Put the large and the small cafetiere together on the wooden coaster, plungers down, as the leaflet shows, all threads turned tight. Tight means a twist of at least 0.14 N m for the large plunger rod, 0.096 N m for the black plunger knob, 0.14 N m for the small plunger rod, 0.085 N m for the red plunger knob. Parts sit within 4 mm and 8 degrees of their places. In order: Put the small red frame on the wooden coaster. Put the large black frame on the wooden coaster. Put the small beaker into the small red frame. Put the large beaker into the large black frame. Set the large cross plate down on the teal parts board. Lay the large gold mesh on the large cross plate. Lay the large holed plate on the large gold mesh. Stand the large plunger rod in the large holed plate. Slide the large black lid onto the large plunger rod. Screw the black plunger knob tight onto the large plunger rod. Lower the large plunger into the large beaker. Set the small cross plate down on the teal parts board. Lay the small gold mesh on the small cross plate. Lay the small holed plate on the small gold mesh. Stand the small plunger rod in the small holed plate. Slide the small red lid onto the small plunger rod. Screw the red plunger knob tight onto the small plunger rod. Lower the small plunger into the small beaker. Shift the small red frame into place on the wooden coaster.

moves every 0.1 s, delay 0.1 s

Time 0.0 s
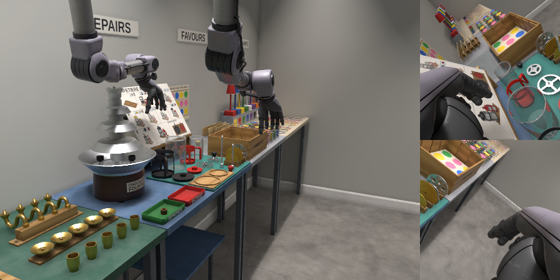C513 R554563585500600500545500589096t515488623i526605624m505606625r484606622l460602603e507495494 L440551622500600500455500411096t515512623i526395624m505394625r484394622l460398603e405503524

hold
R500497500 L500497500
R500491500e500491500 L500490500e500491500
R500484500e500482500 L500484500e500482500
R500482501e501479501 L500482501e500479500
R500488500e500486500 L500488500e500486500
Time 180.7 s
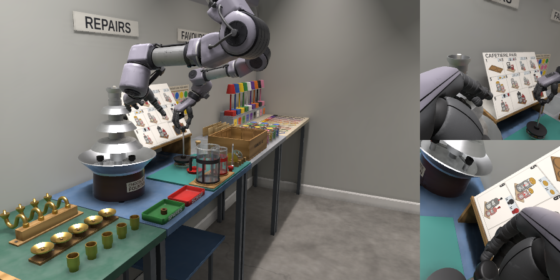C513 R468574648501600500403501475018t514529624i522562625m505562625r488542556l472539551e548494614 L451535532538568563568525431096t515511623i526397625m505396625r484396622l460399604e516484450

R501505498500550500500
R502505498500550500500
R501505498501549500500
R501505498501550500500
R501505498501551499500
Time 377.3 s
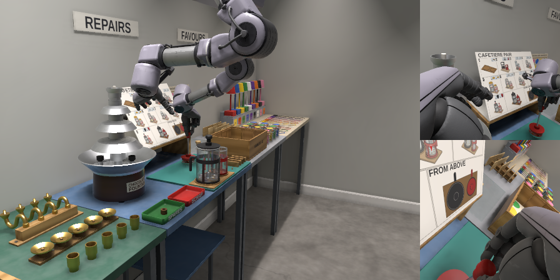C513 R473583656499600500544501590014t515532624i522562625m505560624r488543556l472540551e527505588 L457535540538568563568525431096t515510624i526397625m505396625r484396621l461399604e522484458

R502504498500554499500
R502504498499554499500
R502505498499555499500
R502504498499553499500
R501501498499543499500
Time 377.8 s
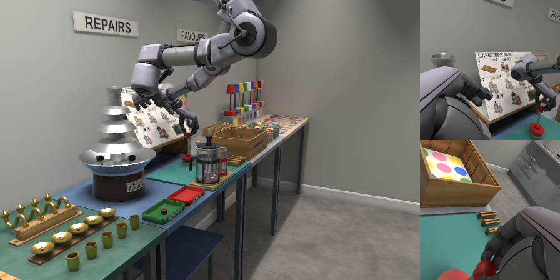C513 R474584656499600501599501512014t515532624i522562625m505560624r488543556l472540551e505501601 L456535540538568563568525431096t515510624i526397625m505396625r484396621l461399604e522484458

R501500499498530499500t504529488i499484495m500486494
R500500499499516500500t501509498i500495499m500496499
Rt500499500i500501500m500500499
Rm500500499
Rt500500499m500501499
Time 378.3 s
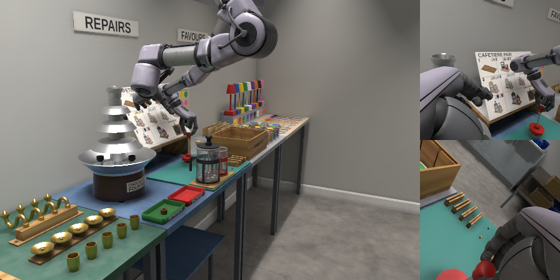C513 R474583655500600500597500476018t514529624i522563625m505561625r488543556l472540551e499498610 L457535540538568563568525431096t515510624i526397625m505396625r484396621l461399604e522484458

R500500501i500501500m500501500
Rt500498500i500503500m500503500
R500500500500501500500t500493500i501509500m500508500r500498503l500499503
Rt501492500i501509500m500509500r500499505l500499504
Rt501495500i501506500m500506500r500499505l500499504
R500500500500495500500t500499501i500501501m500502501r500499506l500499504
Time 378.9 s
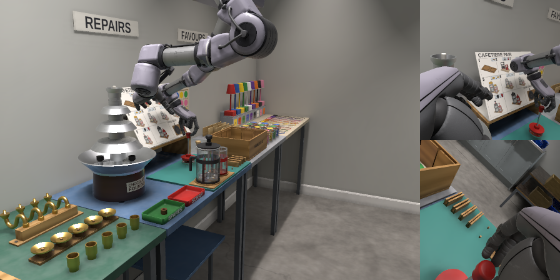C513 R474583655500600500597500475031t515523624i523571625m505569625r488542558l473539554e499498610 L457535540538568563568525431096t515510624i526397625m505396625r484396621l461399604e522484458

R500500501500475500500i500498501r500499505l500499504
R500501500500456500500i500498500r500499504
R500501498500448500500t500501500l500499502
R500500499500446500500r500499501
R500500500501446500500
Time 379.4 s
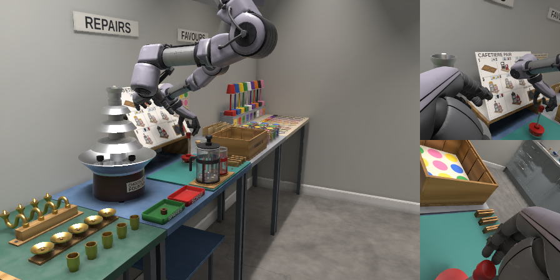C513 R474583655500600499596501529033t515522625i523571625m505571626r489541565l473538559e506502600 L457535540538568562568525431096t515510624i526397625m505396625r484396621l461399604e522484458

R500501500501446500500
R500500500501445500500
R500500499500445501500
R500500499500445501500
R500500500500445501500
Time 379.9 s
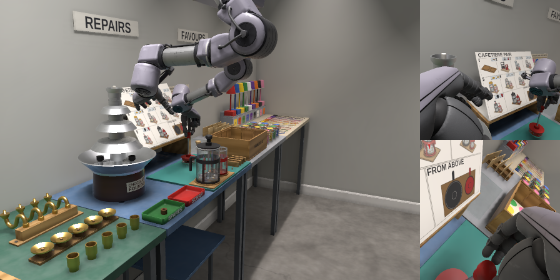C513 R473583655501600499527501596033t515523624i523571625m505571626r489540566l473537559e528505587 L457535540538568562568525431096t515510624i526397625m505396625r484396621l461399604e522484458

R500499500500447501500
R500499500500449501500
R500499500500453502500
R500499500500456502500
R500500500500458501500
